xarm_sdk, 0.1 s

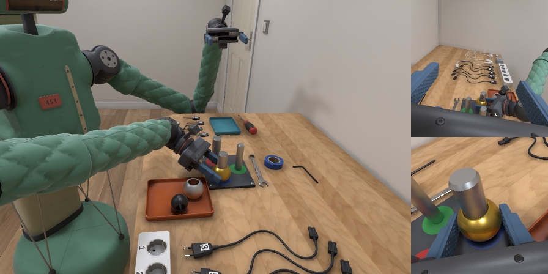R 750 73 33, 89 11 -44, 12 -99 -1, 55. L 615 341 363, 62 -78 -7, -78 -62 -7, 110. Camera 1006 -511 481, -42 78 -46, 87 49 5
right.set_servo_cartesian([750.3, 73.5, 32.5, -179.3, -64.1, 6.1])
right.set_gripper_position(427)
left.set_servo_cartesian([614.7, 341.3, 362.9, -136.9, -84.5, -94.7])
left.set_gripper_position(850)

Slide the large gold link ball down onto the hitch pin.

right.set_servo_cartesian([750.3, 73.7, 33.0, -179.3, -64.1, 6.1])
right.set_gripper_position(520)
left.set_servo_cartesian([614.6, 341.3, 363.0, -136.4, -84.4, -95.2])
